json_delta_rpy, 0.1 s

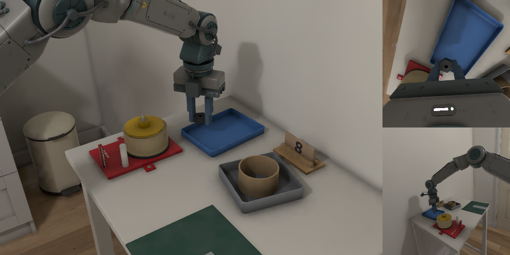R 691 43 919, -1 0 -100, 52 -85 0, 30. Base. Camera 159 -698 1457, 48 70 -53, 81 -58 -4

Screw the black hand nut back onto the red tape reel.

{"arm": {"position": {"x": -2.6, "y": 0.8, "z": 4.4}, "rotation": {"roll": 0.0, "pitch": 0.0, "yaw": 4.0}, "grip": 0.19}}
